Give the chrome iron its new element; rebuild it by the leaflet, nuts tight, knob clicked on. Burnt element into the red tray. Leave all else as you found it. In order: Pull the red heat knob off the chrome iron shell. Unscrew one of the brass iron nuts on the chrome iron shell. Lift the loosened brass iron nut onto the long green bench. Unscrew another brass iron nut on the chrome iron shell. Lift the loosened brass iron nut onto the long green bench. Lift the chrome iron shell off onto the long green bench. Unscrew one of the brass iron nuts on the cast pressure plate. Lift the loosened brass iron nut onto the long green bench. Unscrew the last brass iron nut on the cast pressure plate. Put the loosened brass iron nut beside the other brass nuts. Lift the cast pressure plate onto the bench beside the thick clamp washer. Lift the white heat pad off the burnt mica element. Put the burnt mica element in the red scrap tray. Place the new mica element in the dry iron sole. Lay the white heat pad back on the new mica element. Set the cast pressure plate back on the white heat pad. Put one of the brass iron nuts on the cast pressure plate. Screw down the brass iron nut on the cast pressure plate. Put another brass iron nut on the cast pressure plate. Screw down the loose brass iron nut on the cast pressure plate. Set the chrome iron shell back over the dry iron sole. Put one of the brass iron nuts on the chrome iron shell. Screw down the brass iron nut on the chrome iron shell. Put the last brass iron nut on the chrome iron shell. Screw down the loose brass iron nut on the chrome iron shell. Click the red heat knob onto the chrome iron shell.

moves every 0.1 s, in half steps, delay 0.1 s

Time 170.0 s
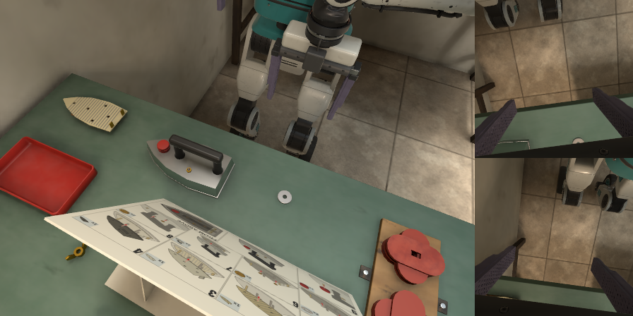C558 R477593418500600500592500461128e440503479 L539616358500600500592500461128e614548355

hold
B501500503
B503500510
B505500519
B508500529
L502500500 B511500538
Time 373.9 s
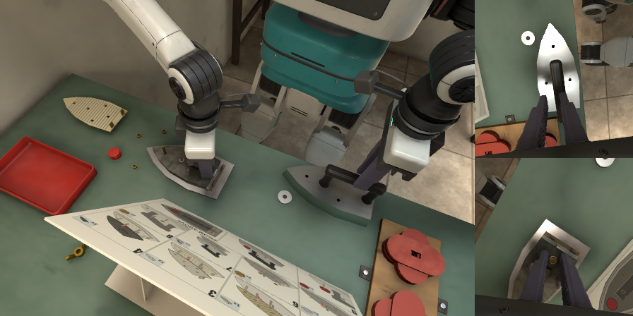C558 R488636327500600500501500400020e441546382 L563615312500600500539500592021e637547298

R500500500500612500500
R500500500500608500492
R500500500500568500500
R502500500
hold
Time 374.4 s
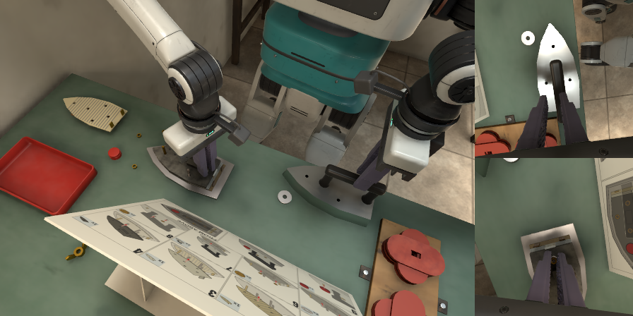C558 R487636327500600500425500433010e442544382 L563615312500600500539500592021e637547298

R502500502500492500496
R502500502500450500500e502496500
R502498502502406500500
R502496502502388500500
R502494502500392500504
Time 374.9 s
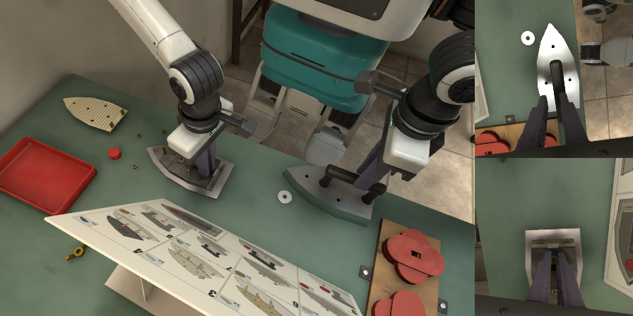C558 R488636327500600500453500412009e442544381 L563616312500600500539500592021e637547298

R502494500500432498500
R502494500500476498500
hold
hold
hold
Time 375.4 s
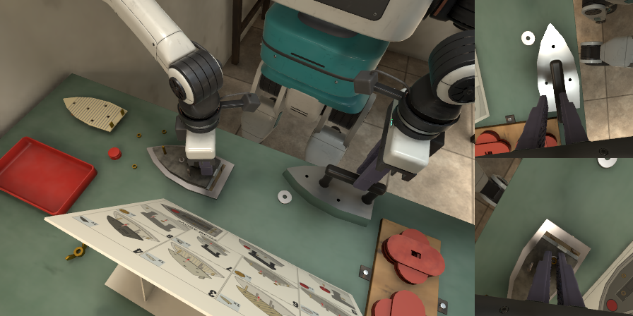C558 R488636327500600500504500400009e441546382 L563615312500600500539500592021e637547298

hold
R500498498
R500500498500500500510
R500500498500502500506
R500500498500510500500
R500500498498550500500
R500502502500592502500e505486497
R498502500500612500500
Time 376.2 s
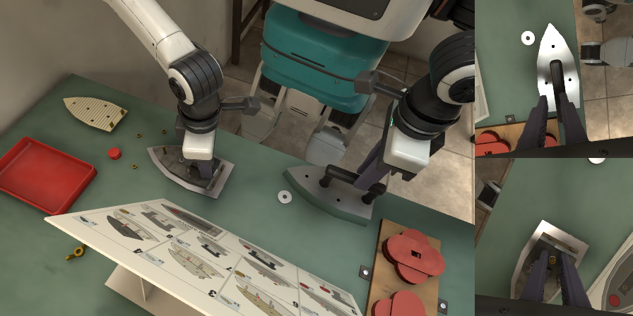C558 R488636327500600500487500401019e441546382 L563615312500600500539500592021e637547298

R500502498500608500492
R500500500500568500500
R500500502
hold
R500500502500492500500
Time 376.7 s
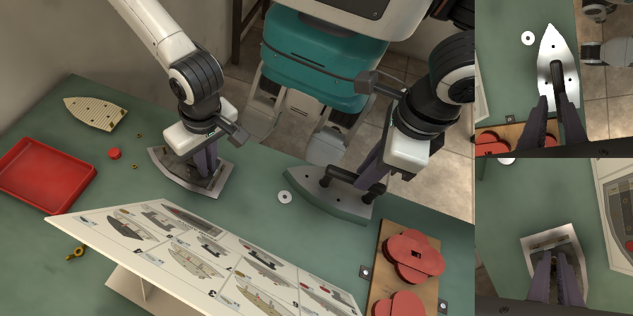C558 R488636327500600500425500434011e442544381 L563616312500600500539500592021e637547298

R500500502502450500490
R500498502502406500500
R500496502500388500500e497504503
R500494502500392500500
R500498502500432500500
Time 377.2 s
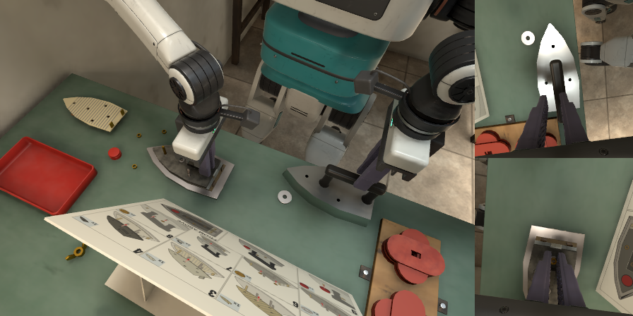C558 R488636327500600500474500404010e442545382 L563615312500600500539500592021e637547298

R500500500
hold
R500500500500500500500
R500498500
R500490500
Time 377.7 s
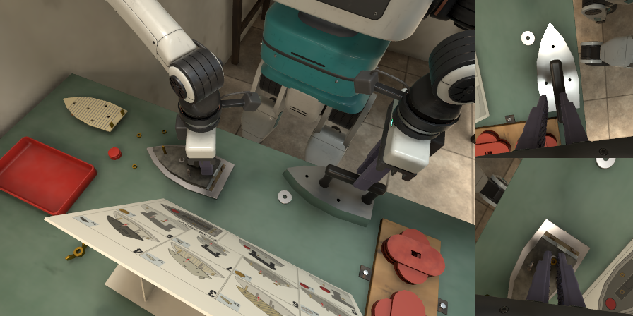C558 R488635327500600500504500400010e441546382 L563615312500600500539500592021e637547298

R498480500
R495466505500502500500
R485458514500506500500
R466468534500512500500
R448488552502518500500e463488563
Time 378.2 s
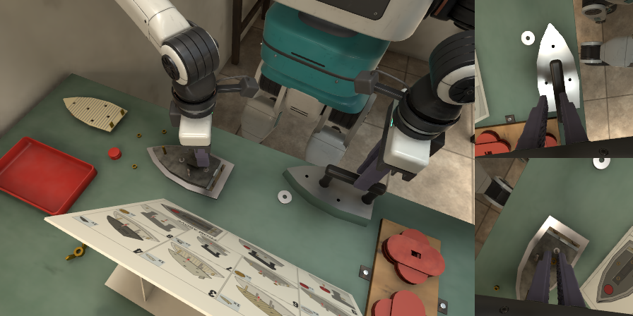C558 R485628329500600500500500400010e440542385 L563615312500600500539500592021e637547298

R431508568502522500500e458496579
R422518576502526500500
R417524581500528500500
R416528584500530502500
R419530581502528502500
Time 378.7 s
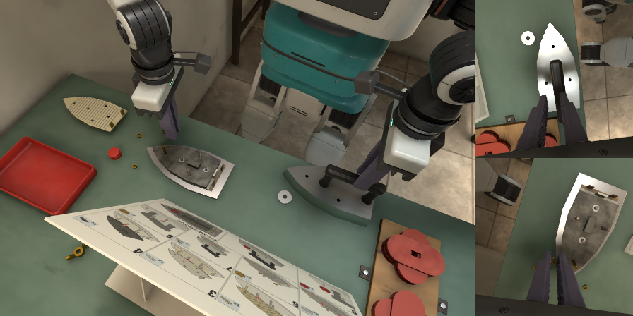C558 R465631349501600499477499403010e428543409 L563615312500600500539500592021e637547298

R428532573502524502500
R450538552502518502500e494518559
R470542531502510502500e497512531
R486530511e498508509
R497518503500502500510e498504502
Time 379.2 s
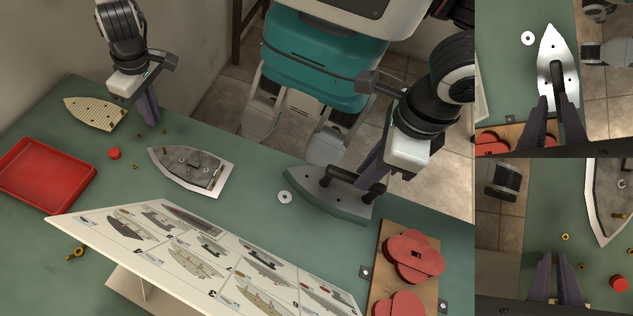C558 R451641364500600500461500408010e424549430 L563615312500600500539500592021e637547298

R500508500500502500508
R500502498500500500500
R500500498
hold
hold
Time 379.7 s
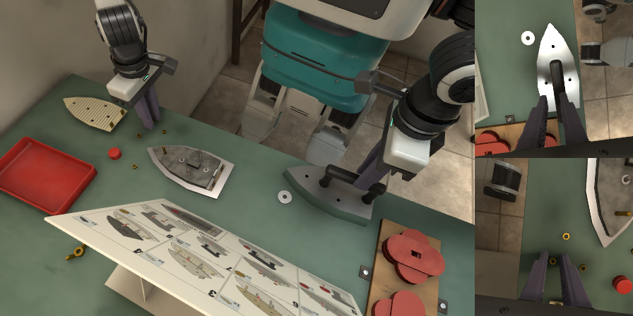C558 R450642364500600500460500408018e424550429 L563615312500600500539500592021e637547298

hold
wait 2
R500490500 L473500506
R500478502500502500495 L441498513
R495466507500514500500 L408498520
R493460514500530500500 L385500525
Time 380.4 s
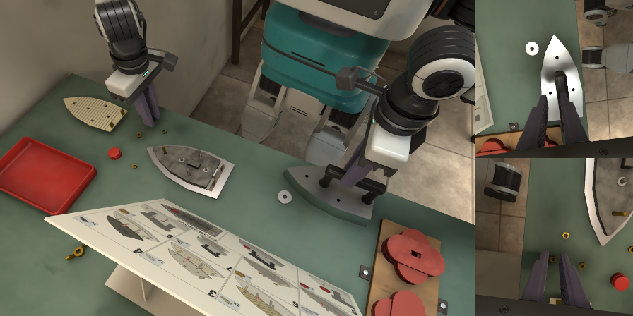C558 R450639364500600500458500409018e424549430 L555615314500600500539500592021e630546295

R490472521500550500500 L371510530
R488488529500570500500 L368520531
R485496536500582500500 L366526531e360502514
R484494538500586500500e506506548 L365526529e365506527
R482494541502588500500 L365526529
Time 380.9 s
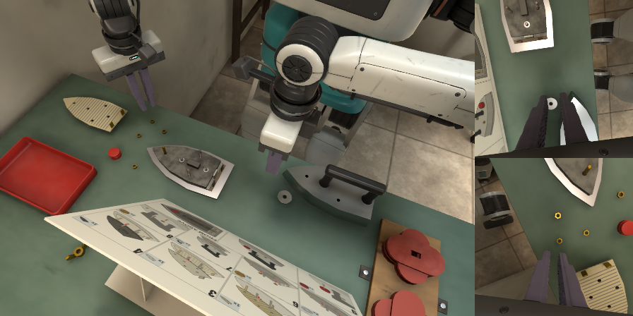C558 R447634372500600500414500449013e425550441 L519620322502600500539499592021e591545292

R484494538502588500500 L367528529
R486496538500586500500 L371528526
R485496536500582500500 L380526524498502502500
R488496529500566500500 L408522520
R492498520502544500500 L439520511
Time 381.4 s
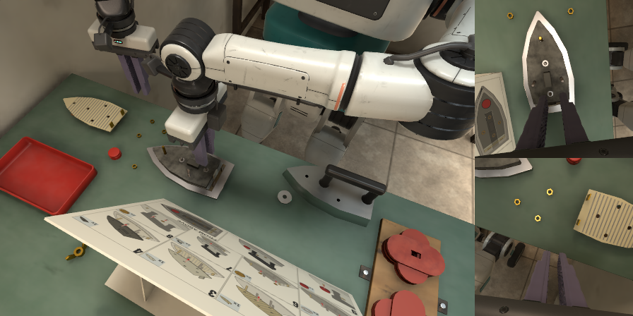C558 R443632382500600500403500526013e428554454 L485627330502600500540499592021e558551307

R498500509502522500500 L470512502
hold
hold
hold
L500500498
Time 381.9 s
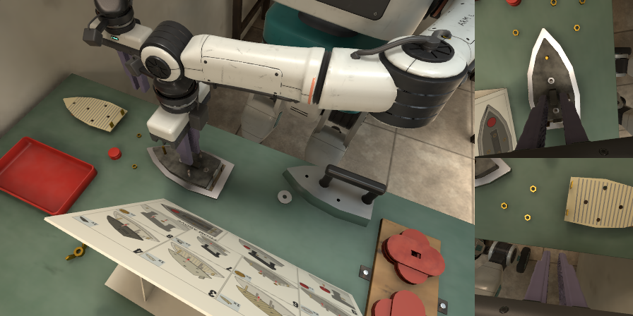C558 R442632384500600500408500540013e429555457 L479629331501600500540500592021e551554312

hold
L500510498
L502526498
L502536498
L502536498500498502500
L500528500
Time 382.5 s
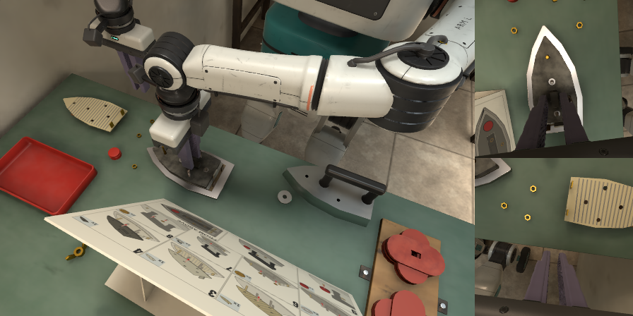C558 R442632384500600500408500540013e429555457 L479633330501600500540500592021e551556312

hold
hold
L500500500500502500479
hold
hold
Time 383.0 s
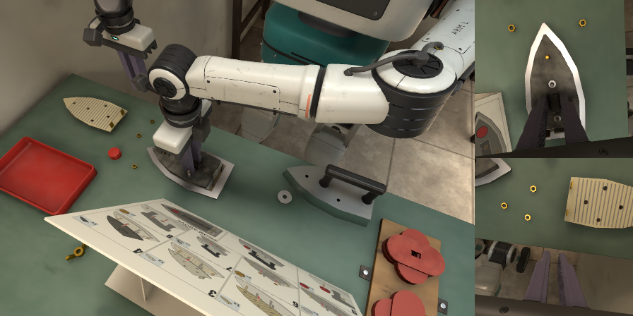C558 R442632384500600500408500540013e429555457 L479637330500600500540500592021e551558312

hold
hold
hold
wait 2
L500474500
L500450500
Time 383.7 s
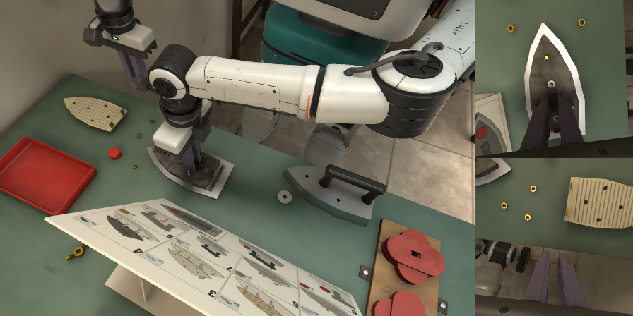C558 R442632384500600500408500540013e429555457 L480637330500600500540500592014e551558312

L498436500
L500438500
L500460500
L500484500
hold
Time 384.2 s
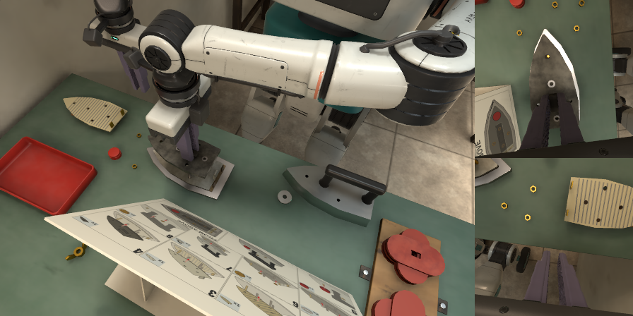C558 R442632384500600500408500540013e429555457 L480625330500600500540500592014e552551311

hold
L518488488
L539482473
L566486453
L588496442
L602504431
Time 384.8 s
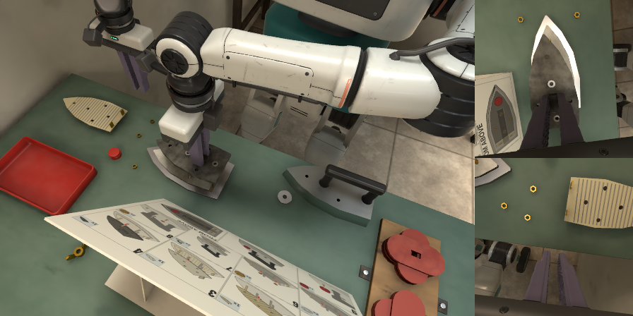C558 R442632384501600500408500540013e429555457 L488622324499600500540501592014e560550305

L609510425
L611522425
L608534430
L597538436500498498500e598510481
Re500498500 L584534443
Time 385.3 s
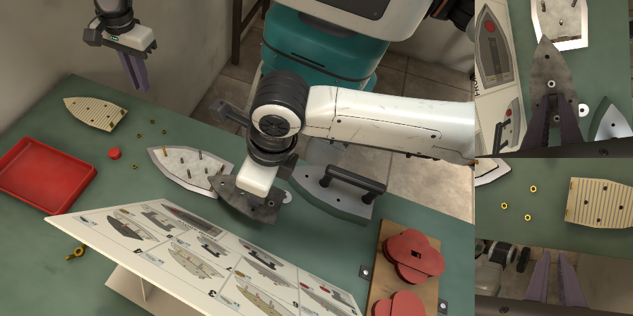C558 R442632383501600500408500540013e429555457 L516628305499600500540501592014e590552292

L559536459
L534544476
L515536493
L503522497500500500510
L500508500500500500507
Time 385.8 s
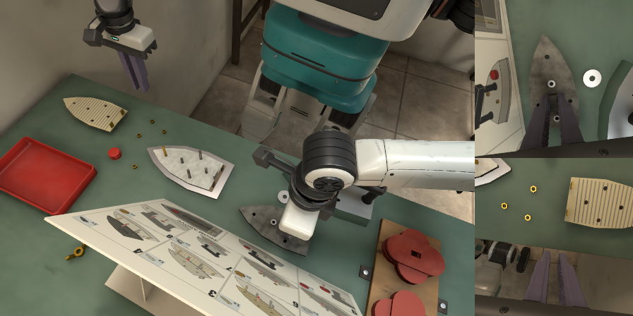C558 R442632383501600500408500540013e429555457 L531639295500600500539500592014e604556290

hold
hold
hold
hold
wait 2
L500486500
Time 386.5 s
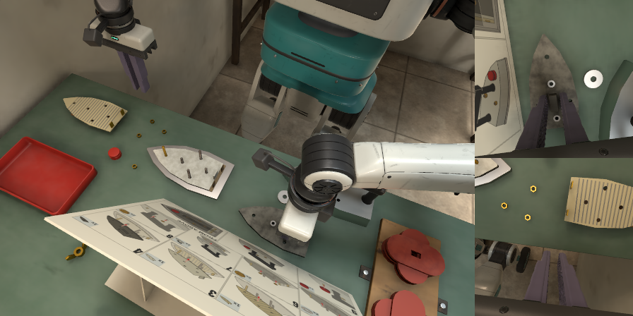C558 R442632384500600500408500540013e429555457 L531640295500600500539500592021e604556290

L498470502500502500492
L492460508500510500500
L481460516500524500500
L465474526500542500500
L451492537500556500500
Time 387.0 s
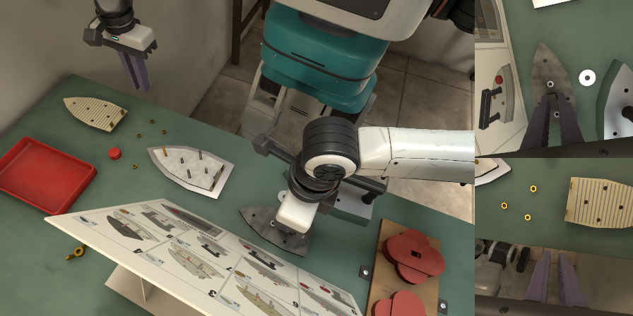C558 R442632384500600500408500540013e429555457 L529633297500600499548501588013e602553290

L444500545500566500500
L438500546500572500500
L437500549500574500500
L439500548500574500500
L439500548500574500500
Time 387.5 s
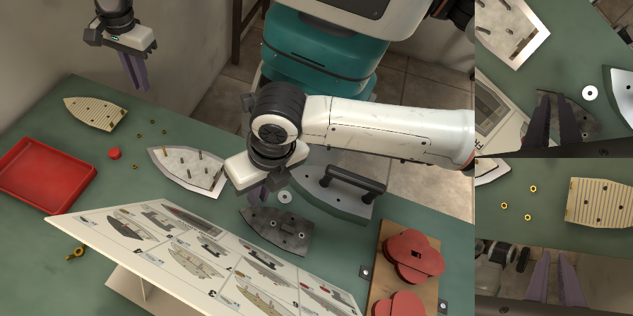C558 R442632384500600500408500540013e429555457 L513632309500600500590500543013e585554293

L438500546500572502500
L440500546500570502500
L444500543500568500500
L456500534500554500500
L470500523500536502500
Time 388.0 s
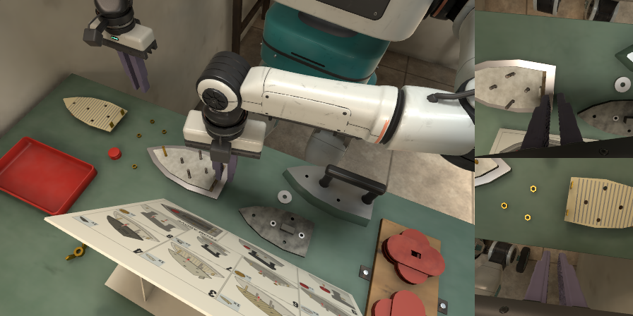C558 R442632384500600500408500540013e429555457 L497632321501600500597499476013e568555300

L486500511
L495500503498504502500
hold
L500500500500500500500
hold
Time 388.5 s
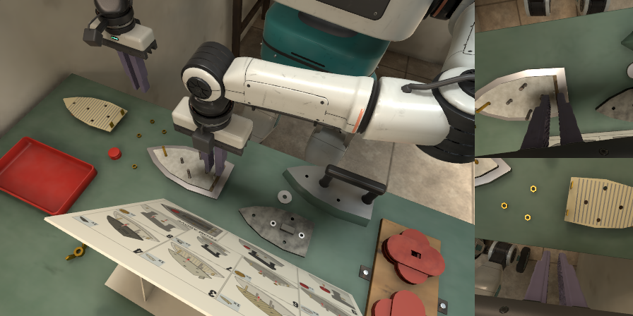C558 R442632384500600500408500540013e429555457 L492632325500600499592500460013e564556302

L500502500
L500514500
L500528500
L502534500
L500530500
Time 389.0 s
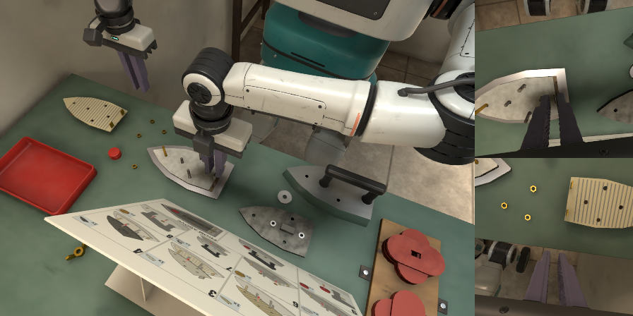C558 R442632384500600500408500540013e429555457 L492635325500600500592500461013e563557302

L500518498
hold
hold
L500500502500500500487
hold
L500500500
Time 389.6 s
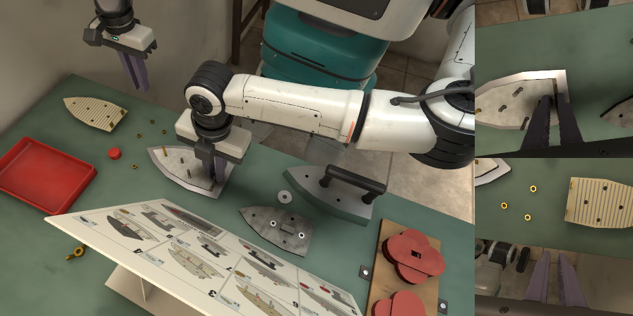C558 R442632384500600500408500540013e429555457 L493639325500600500592500461013e563560302

hold
hold
hold
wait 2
L500480500
L500460500
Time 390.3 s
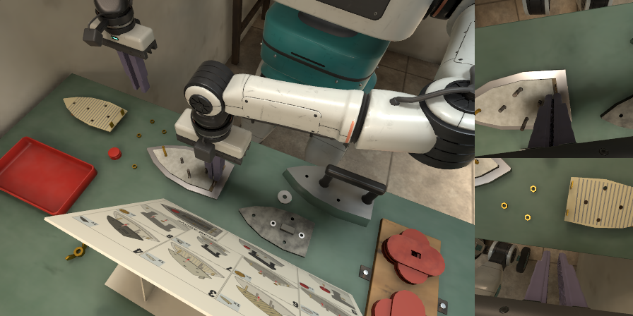C558 R442632384500600500408500540013e429555457 L493639325500600500592500460002e563560302

L500448500
R503498497 L502448498
R519498482 L516452488
R537496463 L533462474
R562492437e479462412 L560484456
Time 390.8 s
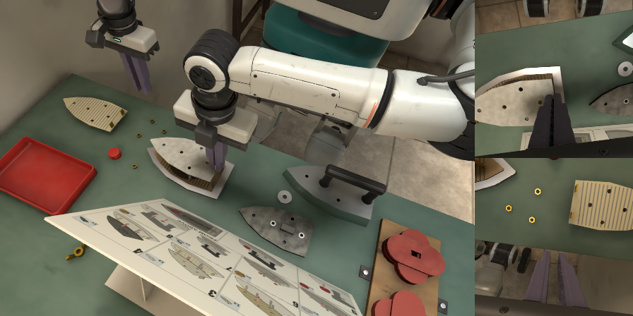C558 R445632381500600500408500540013e428554455 L495625323500600499592500461002e565553301

R582490417e483452373 L581506439
R590488407e495456354 L597516428
R594488404e509462355 L606518424e612502468
R596490405 L610518421e616502479
R596490405 L610516421e612508488
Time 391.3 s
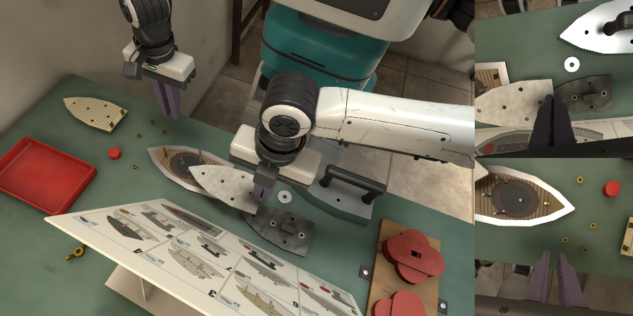C558 R468629358500600501408499540013e426543421 L520627305499600500592501461002e590552292

R592490406 L606516424e608506497
R587492411 L597516428
R572506427 L574514445
R557518441 L550508465
R543524454 L525504482
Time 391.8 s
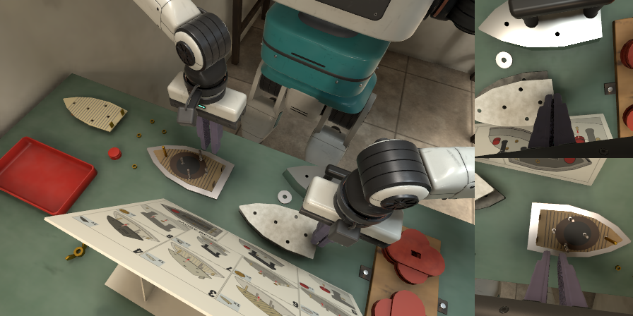C558 R491629335500600501408499540013e439539387 L545631287499600500592501461002e618554291

R531524465
R516516480
R505506493
R500500500
hold
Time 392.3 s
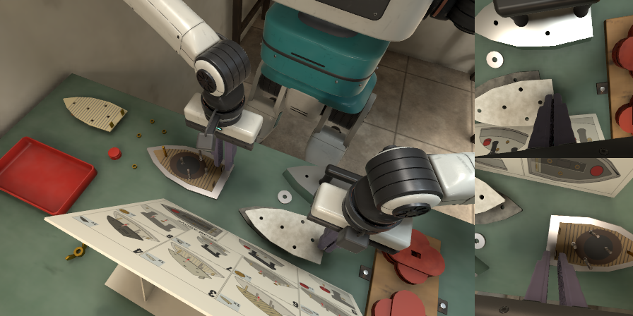C558 R497633329500600500408500540013e445543378 L547632285500600500592500461002e621555292

R498500500 L500500500
R497506503
R495514505498500500500
R497528503
R498538500
